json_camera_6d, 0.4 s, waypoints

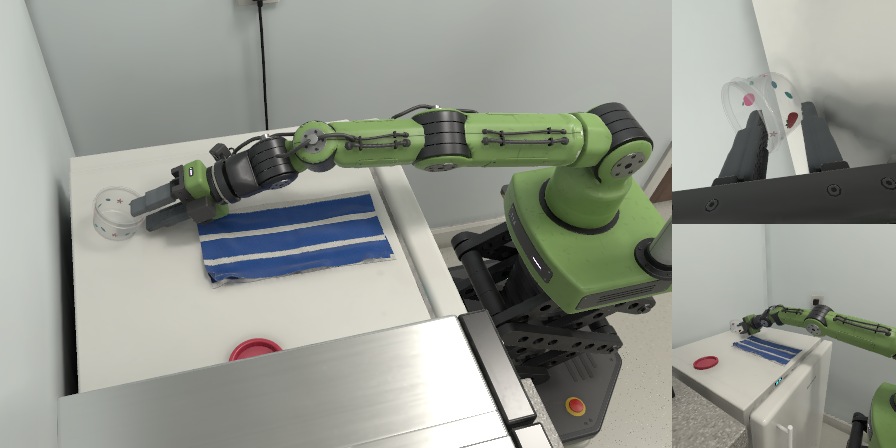R -302 -16 1081, -92 35 16, 34 53 78, 33. Camera 882, 7 -63 -78
{"arm": {"position": [-0.302, -0.016, 1.081], "rotation": [-0.185, -0.770, 0.610, 0.337, 0.533, 0.776], "gripper": 0.033}}

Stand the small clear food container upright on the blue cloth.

{"arm": {"position": [-0.301, -0.016, 1.081], "rotation": [-0.185, -0.771, 0.610, 0.337, 0.533, 0.776], "gripper": 0.033}}
